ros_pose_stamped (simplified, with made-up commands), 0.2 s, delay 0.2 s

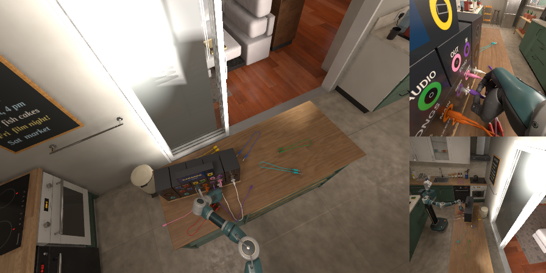R 762 -82 985, 53 3 -85, 7 -100 1, 1, tips 18 34 107, 19 55 109, 6 45 63, -10 43 56, -22 42 51. Base. Camera 400 -139 2213, 54 4 -84, -14 -98 -14
pose: {position: {x: 0.7625, y: -0.0824, z: 0.9852}, orientation: {x: -0.960, y: -0.036, z: -0.277, w: 0.004}}
gripper: {position: 0.0011}
thumb: {thumb_x: 0.0178, thumb_y: 0.0342, thumb_z: 0.1065}
index: {index_x: 0.0185, index_y: 0.0553, index_z: 0.1087}
middle: {middle_x: 0.0063, middle_y: 0.0454, middle_z: 0.0625}
ring: {ring_x: -0.0104, ring_y: 0.0434, ring_z: 0.0559}
little: {little_x: -0.0221, little_y: 0.0416, little_z: 0.0510}
base: {forward: 0.0000, left: 0.0000, turn_left: 0.000}

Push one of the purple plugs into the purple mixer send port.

pose: {position: {x: 0.7639, y: -0.0833, z: 0.9854}, orientation: {x: -0.960, y: -0.036, z: -0.277, w: 0.005}}
gripper: {position: 0.0001}
thumb: {thumb_x: 0.0190, thumb_y: 0.0415, thumb_z: 0.1027}
index: {index_x: 0.0198, index_y: 0.0480, index_z: 0.1048}
middle: {middle_x: 0.0063, middle_y: 0.0455, middle_z: 0.0625}
ring: {ring_x: -0.0105, ring_y: 0.0437, ring_z: 0.0558}
little: {little_x: -0.0213, little_y: 0.0408, little_z: 0.0518}
base: {forward: 0.0001, left: -0.0001, turn_left: 0.000}
